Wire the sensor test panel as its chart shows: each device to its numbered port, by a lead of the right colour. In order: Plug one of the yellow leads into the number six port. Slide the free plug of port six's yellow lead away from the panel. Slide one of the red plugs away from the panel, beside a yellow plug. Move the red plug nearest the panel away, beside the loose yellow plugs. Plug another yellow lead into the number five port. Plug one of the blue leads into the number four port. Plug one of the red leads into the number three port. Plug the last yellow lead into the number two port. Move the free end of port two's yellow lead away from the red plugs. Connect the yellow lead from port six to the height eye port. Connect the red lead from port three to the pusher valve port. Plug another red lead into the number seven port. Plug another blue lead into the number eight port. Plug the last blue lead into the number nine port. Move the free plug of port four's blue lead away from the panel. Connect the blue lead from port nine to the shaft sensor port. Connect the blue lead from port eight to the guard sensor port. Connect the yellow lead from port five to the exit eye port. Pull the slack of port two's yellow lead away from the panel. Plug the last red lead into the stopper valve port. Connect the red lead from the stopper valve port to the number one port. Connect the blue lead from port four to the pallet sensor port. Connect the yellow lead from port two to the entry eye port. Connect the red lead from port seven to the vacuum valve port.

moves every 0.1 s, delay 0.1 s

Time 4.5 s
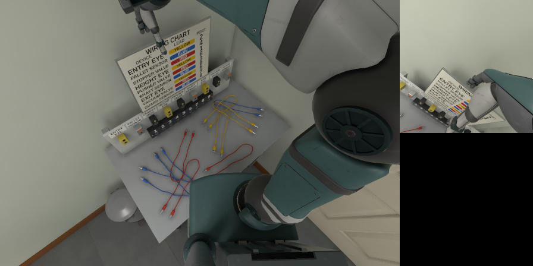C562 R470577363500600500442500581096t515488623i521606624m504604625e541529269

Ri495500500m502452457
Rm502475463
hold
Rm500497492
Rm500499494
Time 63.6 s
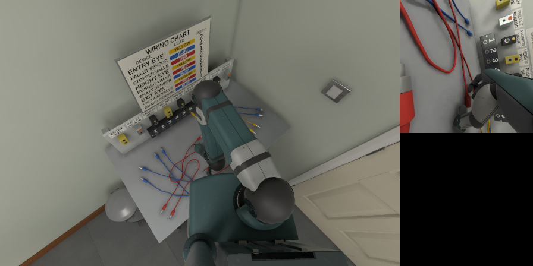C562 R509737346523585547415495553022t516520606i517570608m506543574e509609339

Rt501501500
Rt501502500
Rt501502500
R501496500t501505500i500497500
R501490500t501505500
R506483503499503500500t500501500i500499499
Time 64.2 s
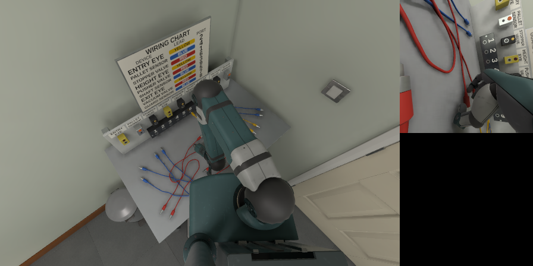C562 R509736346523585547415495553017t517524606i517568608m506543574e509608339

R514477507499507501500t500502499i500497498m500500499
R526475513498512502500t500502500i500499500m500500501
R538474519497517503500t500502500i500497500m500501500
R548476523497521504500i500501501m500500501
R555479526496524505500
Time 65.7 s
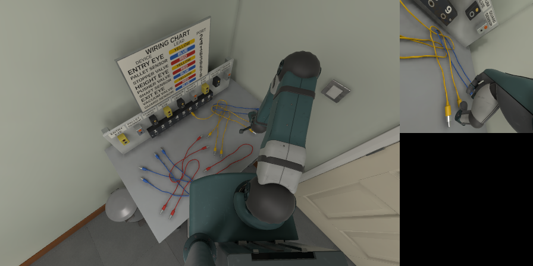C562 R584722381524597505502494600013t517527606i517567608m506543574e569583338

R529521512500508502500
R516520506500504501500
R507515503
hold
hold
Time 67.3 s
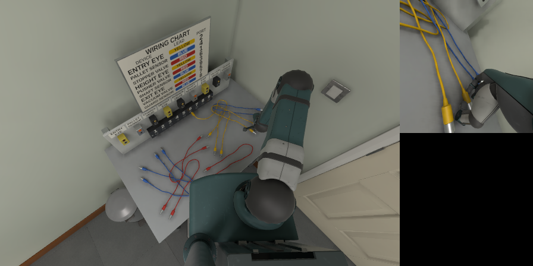C562 R592738389521598503511495599013t517527606i518567608m506543574e575601341

hold
Rt501504501i500495500
hold
Ri501495500
hold
Rt500502500i500499500
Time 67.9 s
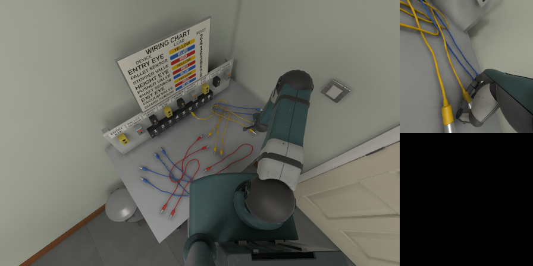C562 R592738389521598503511495599007t517530606i518562608m506543574e575601341

Rt501499500i500499500
Rt501502499i501495498m500500498
Rt501506497i501492496m500500497
Rt501508497i501492496m500500497
R500500500t501508498i501493498m500500497
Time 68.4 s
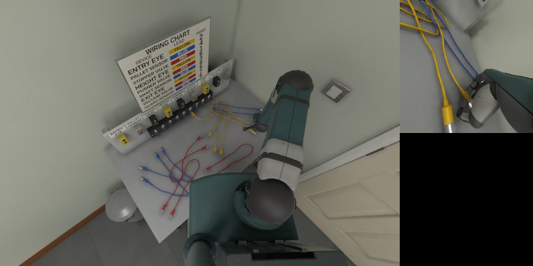C562 R592738389521598503511495599003t517533604i519558606m506543572e575601341

Rt501505499i501495499m500500497
R500499500500497497500t500501500i500498500m500500497
R500499499500493494500t500499500i500499500m500500497
R500500500501488489500m500500497
R499500500501484484500m500501499
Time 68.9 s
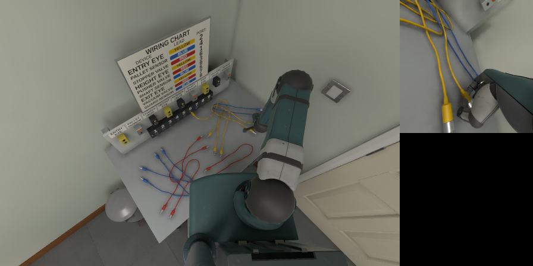C562 R592738389527596505503494600004t517533606i518559608m507543567e575601341

R499500500502482481500
R499500500503482479500i500499500m500500502
R499500499505483478500t500499501m500500503
R499500499506484478500
R499500500507487480500m500500503
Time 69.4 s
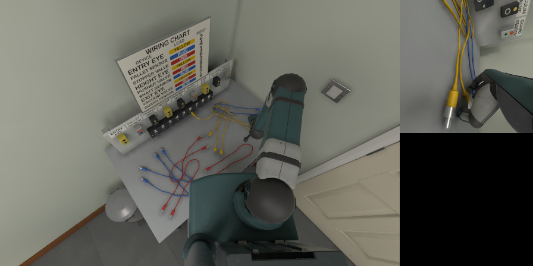C562 R593737389553582521472493596005t517532606i518559608m507544568e573606342

R499500500506490484500i500499499
R500500500504495491500m500500502
hold
Rm500500501
R500500499500500500500
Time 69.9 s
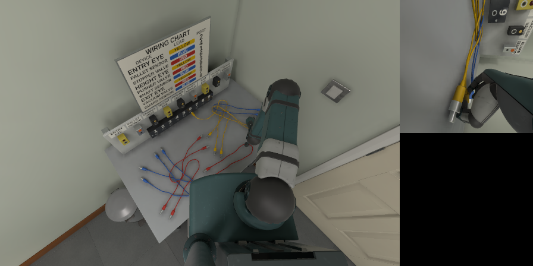C562 R593736390566566536457494590005t518531607i518559608m507544571e572612343

Rm500500501
R500500500t500502499
Rt500504498i501496498m500500498
Rt500504498m500500497
Rt500504498i501495498m500500497
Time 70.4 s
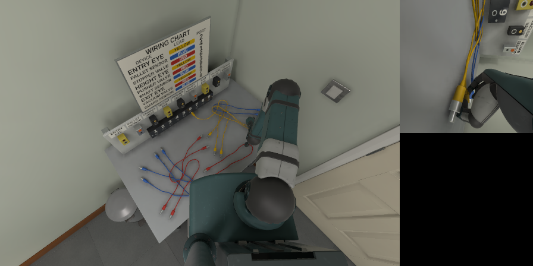C562 R593736390567565536457494590004t518532606i518559607m507544571e572612343

R500499500m500500497
Rt500504498m500500497
R500498500m500500497
R500496500
R498492501499499499500m500500497
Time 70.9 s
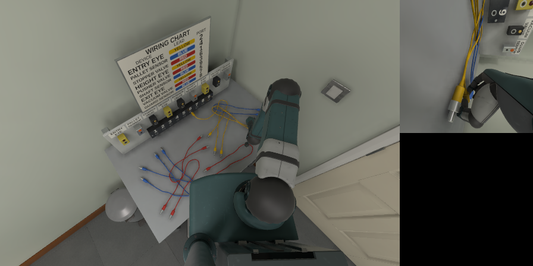C562 R593735390567566536457494590003t518533606i519559607m507544566e572611343

R495487502497497498500
R490482503494494496500
R483478506490490493500m500501499
R476475508486485490500
R471474510483481488500m500501499
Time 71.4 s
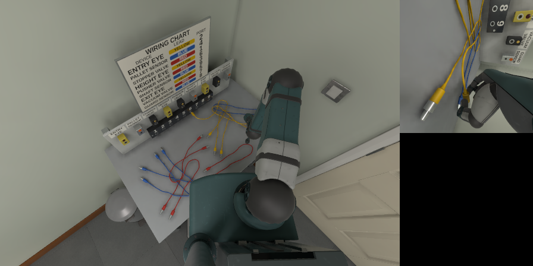C562 R588726392568564537447508584003t518533606i519559607m507544563e569601343

R466475511481477487500t500505497i501495498
R462476511481475486500t500506497i501494498
R458479508482474487500t500507496i501493497
R454483505483473488500t501508496i501492497
R450487502484473489500t501509495i501491496
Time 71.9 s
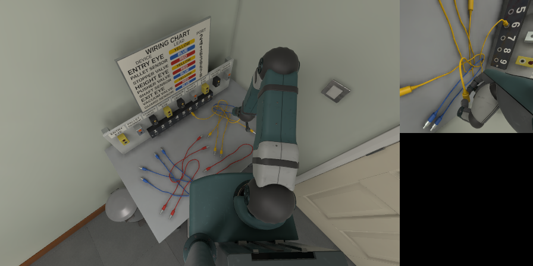C562 R571715397566560544426544550003t517533606i519558608m507545563e555582340

R447489500485472489500
R445491499486471490500i502491495
R444494497488473491500
R444500493490475493500
R445505489493478495500
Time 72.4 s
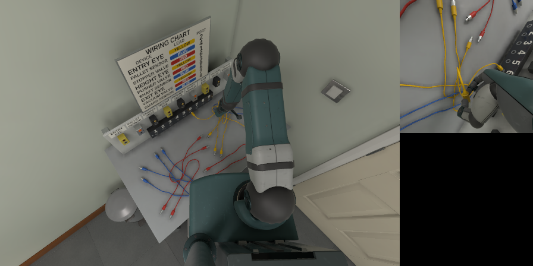C562 R543709397551562559425566496003t517534606i519558608m507545563e539574337

R445509486495481496500
R444513483497484498500
R444515480498485499500
R445516480499486499500
R448516483499487499500
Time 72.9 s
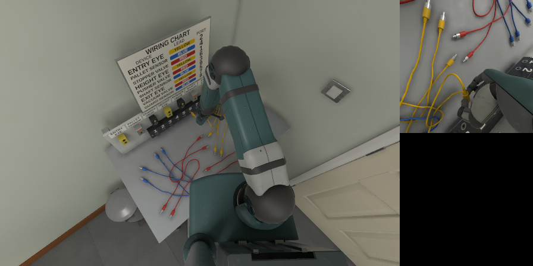C562 R513715390533564569437570466003t517534606i519558608m507545563e522577335

R454516488500489500500
R461515495500491500500
R470512503500494500500
R478509507500497500500
R485507509500498500500
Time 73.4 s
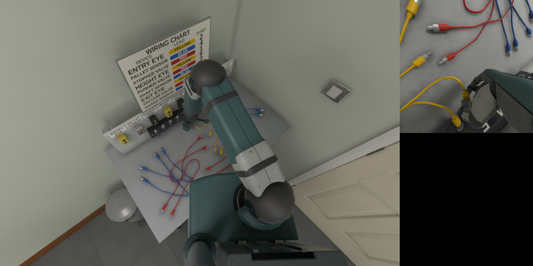C562 R490723386521565574445570454003t517534606i519558608m507545563e508586333

R490504508t502508496i501492496
Rt501504497i500495498
R499500501t501503498i500496499
hold
Ri501496498
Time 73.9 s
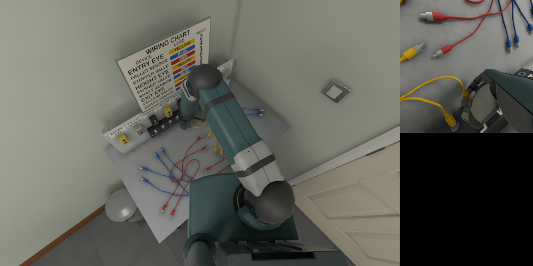C562 R487725389520565574446570453003t517533606i518559608m507545563e506589334

hold
hold
hold
hold
R498500502501495499500
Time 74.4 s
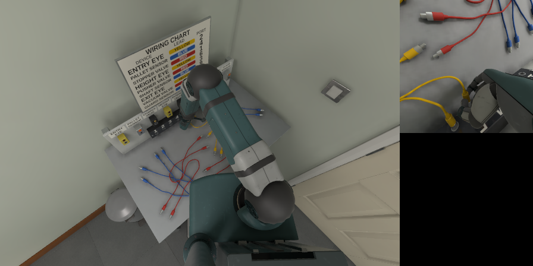C562 R487725389520565574446570453003t517534606i519559608m507545563e506589334

R496500505502490497500
R496500507503490497500
R496500506502492498500
R496500505
R496500505
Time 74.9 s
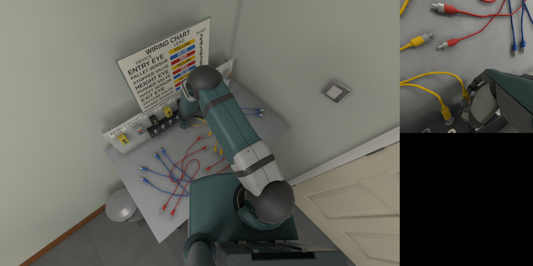C562 R485725392512561578455573449003t517534606i519559608m507545563e506590334

R496500505
R496500505
Ri501495498
Rt500505498i501494497
Rt499506497i501493496
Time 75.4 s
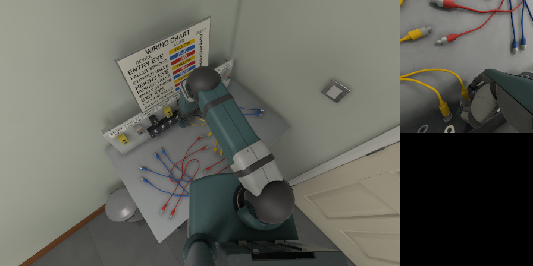C562 R483725394511561578456574449003t518534606i519559608m507545563e506592334

Ri501493496
Rt499508496i501492496
Rt500509495i502491495
hold
hold
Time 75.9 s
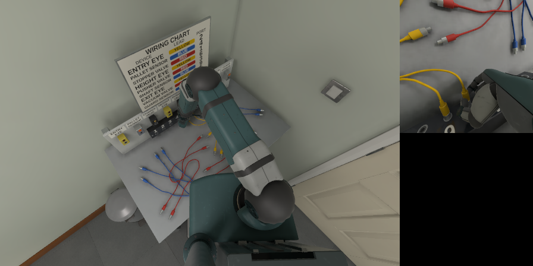C562 R483725394511561578456574449003t518534606i519558608m507545563e506592334

R499500501
hold
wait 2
R497501503t500511494i501489494
R494501506500499500500t500517490i502484490m500500501
R493500508t500518489i503482489
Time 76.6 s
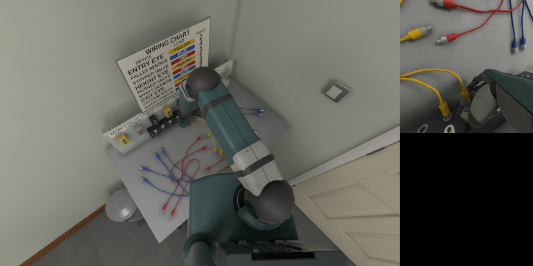C562 R482725394511561578456573449003t519534606i519558607m507545563e505592334

R492500509t500519489i504481489
R493499508m500500499
Rt499519489
hold
hold
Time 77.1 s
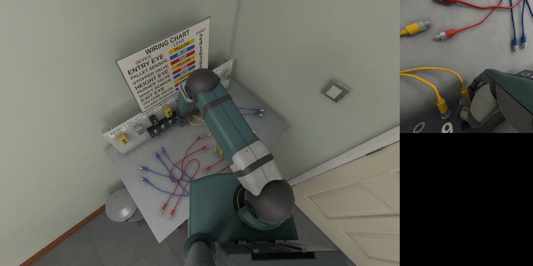C562 R481725396511562578456573448002t520534606i518557607m507545563e505594334

R498499503t499510495i502490495
R500499501t500500499i500499500
Rt500498500i500502500
Rt500496501i500504500
Rt499492501i499508499m500499503
Rt498492502i499508500m500499507
